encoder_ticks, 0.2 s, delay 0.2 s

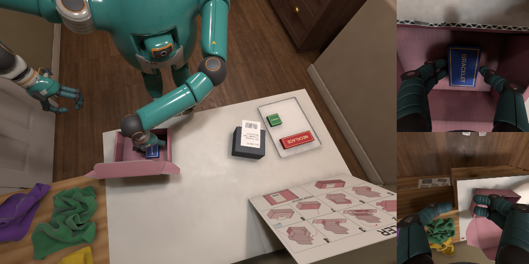R joints 86 125 -67 137 115 -62 -60, 330 -347 180, 17 20 -96, -5 98 20, 36, tips 0 -27 130, 12 26 130, -12 26 131. L joints 103 11 -77 63 83 -84 -26, 489 -123 24, 0 -1 -100, 17 99 -1, 62, tips 0 40 146, 12 -38 147, -12 -38 147. Torso joints 434. Base. Camera 736 21 751, -35 8 -93, 24 97 0
3028,3475,1287,3606,3351,1339,1363,36,0,-27,130,12,26,130,-12,26,131,3218,2177,1175,2769,2996,1097,1750,62,0,40,146,12,-38,147,-12,-38,147,434,0,0,2048

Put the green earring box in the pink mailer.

3028,3475,1287,3606,3351,1339,1363,36,0,-28,130,12,26,130,-12,26,131,3247,2193,1201,2790,3014,1061,1758,62,0,41,146,12,-38,147,-12,-38,147,434,0,0,2048
